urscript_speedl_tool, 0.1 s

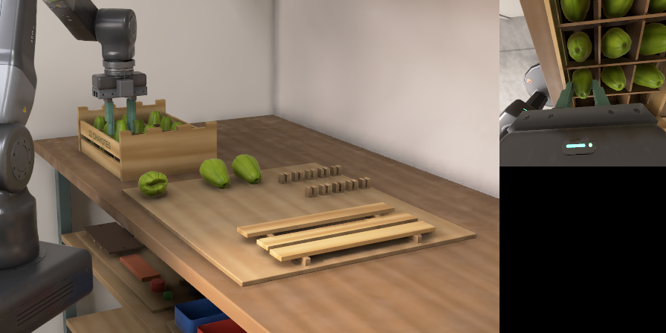R -282 417 1799, 0 100 0, 88 0 48, 36. Camera 505, 0 27 96, 100 -1 0

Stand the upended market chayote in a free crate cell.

speedl(in_tool([0.000, 0.001, 0.052, -0.03, 0.01, -0.04]), a=5)
rq_move(182)
